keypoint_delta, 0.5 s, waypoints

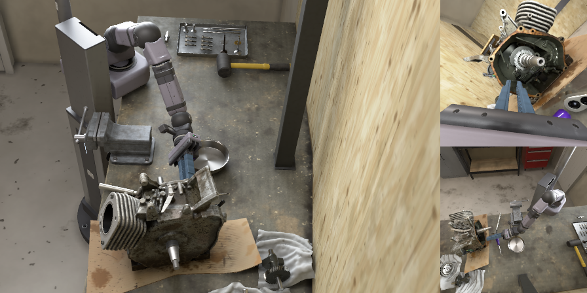R -43 1369 1133, 12 7 -99, -53 85 -1, 17. Camera 1504, 3 72 69, 100 -4 0

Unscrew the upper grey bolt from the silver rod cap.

R505526381513489503514490499
